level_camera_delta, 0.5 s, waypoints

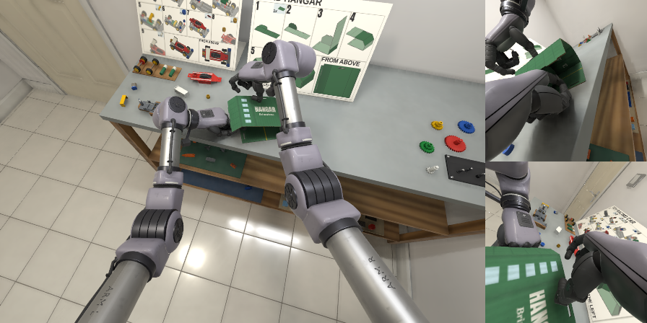R 11 529 503, -13 99 7, -83 -15 54, 24, tips 16 19 108, 23 73 110, 5 44 75, -11 40 66, -27 38 59. L -52 635 418, 38 92 5, -87 37 -34, 0, tips 33 -78 95, 26 -109 122, 5 -40 64, -11 -37 59, -27 -36 55. Base. Head -3 64. Camera 1401, 0 90 44, 100 0 0

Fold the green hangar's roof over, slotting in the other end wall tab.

R499499500500500500499t500500500i500500500m500500500r500500500l500500500 L470490490500500501500t500500499i500499500m500500500r500501501l500500500 B500500500 E500500
